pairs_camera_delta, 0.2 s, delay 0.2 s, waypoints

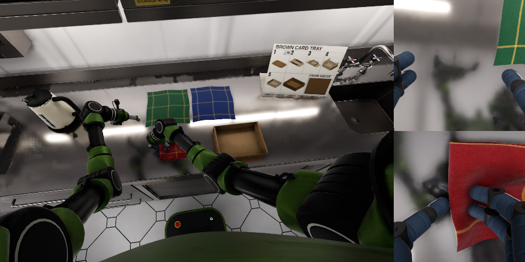R -196 94 985, 5 48 88, 99 -13 2, 22, tips 0 -20 145, 12 20 146, -12 17 147. L -381 -57 973, -4 13 99, 99 -10 6, 99, tips 0 59 146, 12 -58 147, -12 -58 147. Base. Camera 928, 0 -48 -88

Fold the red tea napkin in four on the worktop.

R: rotation rx=+0.2 ry=+0.0 rz=+0.6 grip=-15 thumb thumb_x=+0 thumb_y=+8 thumb_z=+0 index index_x=+0 index_y=-6 index_z=+0 middle middle_x=+0 middle_y=-8 middle_z=-1 | L: grip=+1 thumb thumb_x=+0 thumb_y=+0 thumb_z=+0 index index_x=+0 index_y=+0 index_z=+0 middle middle_x=+0 middle_y=+0 middle_z=+0 | base forward=+0 left=+0 turn_left=+0.0
